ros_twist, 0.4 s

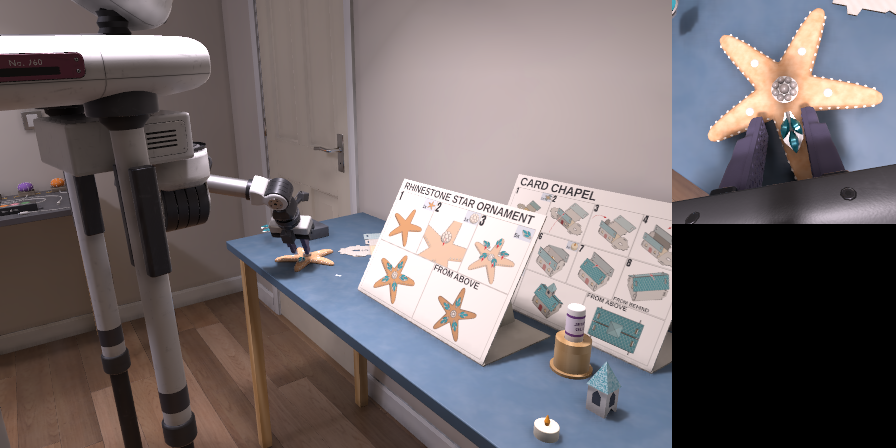R 661 181 49, 45 27 -85, 51 -86 0, 30. Base. Camera -177 -952 555, 62 72 -30, 75 -66 -4

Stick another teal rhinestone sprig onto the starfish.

twist: {linear: {x: 0.059, y: 0.229, z: 0.066}, angular: {x: 0.25, y: 0.25, z: -0.58}}
gripper: {position: 0.030}
cmd_vel: {linear: {x: 0.000, y: 0.000}, angular: {z: 0.000}}
